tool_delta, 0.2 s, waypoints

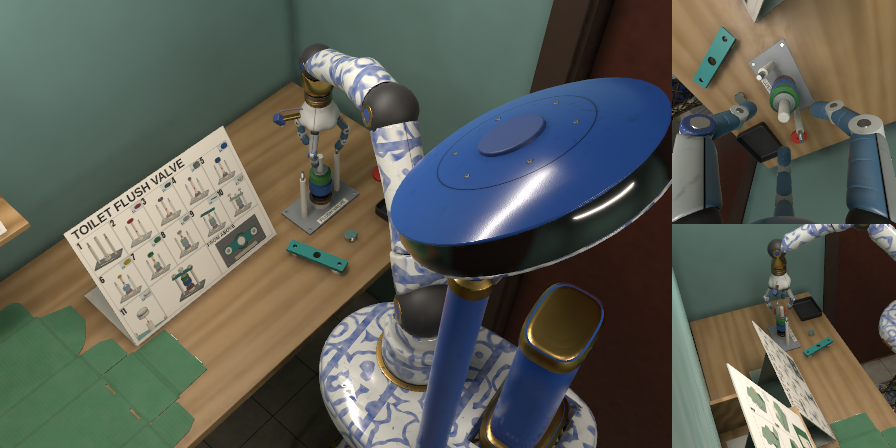R -34 1274 1244, 1 100 -1, 22 1 97, 70, tips 0 -43 147, 37 21 147, -37 22 147. Base. Camera 1472, 0 78 63, 100 0 0

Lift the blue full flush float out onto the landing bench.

R500499539500500500491t500503499i496498499m503498499 B500500500
